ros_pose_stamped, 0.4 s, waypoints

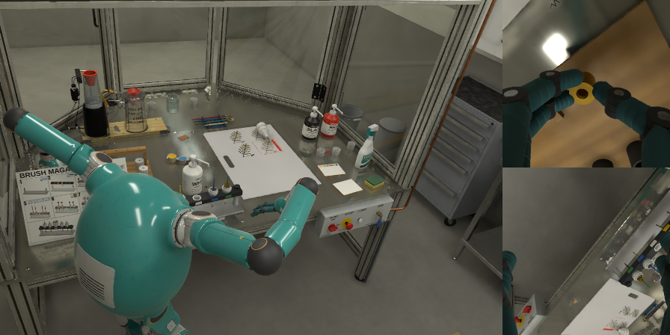R 243 -380 344, 4 41 -91, -20 90 39, 126, tips 0 -75 146, 12 74 147, -12 74 147. L 68 654 68, -7 -2 -100, -26 97 0, 11, tips 0 14 144, 12 -11 145, -12 -18 146. Base. Camera -732 -820 1334, 71 40 -58, 56 -82 11
right_pose: {position: {x: 0.2429, y: -0.3803, z: 0.3442}, orientation: {x: -0.094, y: 0.973, z: 0.205, w: 0.042}}
right_gripper: {position: 0.1261}
right_thumb: {thumb_x: 0.0000, thumb_y: -0.0749, thumb_z: 0.1456}
right_index: {index_x: 0.0115, index_y: 0.0737, index_z: 0.1467}
right_middle: {middle_x: -0.0115, middle_y: 0.0737, middle_z: 0.1467}
left_pose: {position: {x: 0.0677, y: 0.6541, z: 0.0680}, orientation: {x: 0.131, y: -0.991, z: 0.006, w: 0.036}}
left_gripper: {position: 0.0110}
left_thumb: {thumb_x: 0.0000, thumb_y: 0.0140, thumb_z: 0.1439}
left_index: {index_x: 0.0115, index_y: -0.0107, index_z: 0.1449}
left_middle: {middle_x: -0.0115, middle_y: -0.0176, middle_z: 0.1464}
base: {forward: 0.0000, left: 0.0000, turn_left: 0.000}

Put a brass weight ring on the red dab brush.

right_pose: {position: {x: 0.2431, y: -0.3804, z: 0.3440}, orientation: {x: -0.094, y: 0.973, z: 0.206, w: 0.042}}
right_index: {index_x: 0.0115, index_y: 0.0736, index_z: 0.1468}
right_middle: {middle_x: -0.0115, middle_y: 0.0736, middle_z: 0.1468}
left_pose: {position: {x: 0.1309, y: 0.5951, z: 0.1041}, orientation: {x: 0.083, y: -0.996, z: 0.007, w: 0.043}}
left_gripper: {position: 0.0000}
left_thumb: {thumb_x: 0.0000, thumb_y: -0.0001, thumb_z: 0.1379}
left_index: {index_x: 0.0115, index_y: -0.0047, index_z: 0.1429}
left_middle: {middle_x: -0.0115, middle_y: 0.0003, middle_z: 0.1394}
base: {forward: 0.0000, left: 0.0001, turn_left: 0.000}
